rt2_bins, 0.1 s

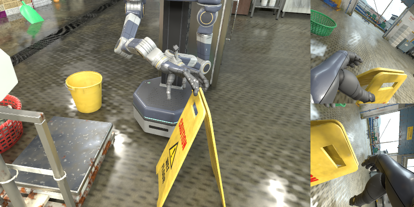R 633 202 646, 58 34 -74, -28 94 21, 88, tips 15 -5 124, 21 98 125, 4 99 125, -13 99 122, -27 97 106. L 446 230 585, 89 30 -34, 32 -95 0, 88, tips 15 5 124, 21 -99 125, 4 -98 125, -12 -99 122, -28 -99 105. Camera 1360 320 1108, -78 -24 -57, -31 95 1

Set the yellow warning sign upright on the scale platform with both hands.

0 124 145 127 128 127 130 22 128 128 128 128 128 128 128 128 128 128 128 128 128 128 128 128 128 128 128 128 128 22 128 128 128 128 128 128 128 128 128 128 128 128 128 128 128
